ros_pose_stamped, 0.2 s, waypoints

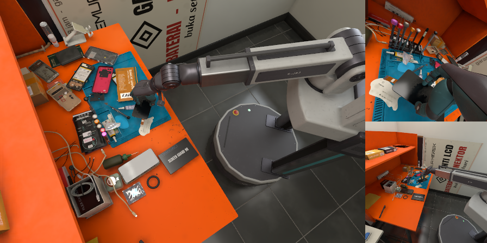R 734 241 843, -2 3 -100, 100 5 -2, 46, tips 16 15 122, 23 70 123, 6 82 123, -8 29 64, -17 31 56. Camera 527 648 1670, 2 -41 -91, -96 -25 9
pose: {position: {x: 0.7338, y: 0.2413, z: 0.8430}, orientation: {x: -0.688, y: -0.725, z: -0.005, w: 0.016}}
gripper: {position: 0.0464}
thumb: {thumb_x: 0.0158, thumb_y: 0.0149, thumb_z: 0.1220}
index: {index_x: 0.0228, index_y: 0.0704, index_z: 0.1226}
middle: {middle_x: 0.0062, middle_y: 0.0823, middle_z: 0.1232}
ring: {ring_x: -0.0080, ring_y: 0.0290, ring_z: 0.0643}
little: {little_x: -0.0172, little_y: 0.0313, little_z: 0.0564}

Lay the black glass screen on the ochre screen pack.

pose: {position: {x: 0.7747, y: 0.2061, z: 0.8408}, orientation: {x: -0.633, y: -0.774, z: -0.007, w: 0.018}}
gripper: {position: 0.0319}
thumb: {thumb_x: 0.0161, thumb_y: 0.0237, thumb_z: 0.1206}
index: {index_x: 0.0227, index_y: 0.0704, index_z: 0.1228}
middle: {middle_x: 0.0061, middle_y: 0.0728, middle_z: 0.1216}
ring: {ring_x: -0.0081, ring_y: 0.0293, ring_z: 0.0632}
little: {little_x: -0.0168, little_y: 0.0313, little_z: 0.0570}
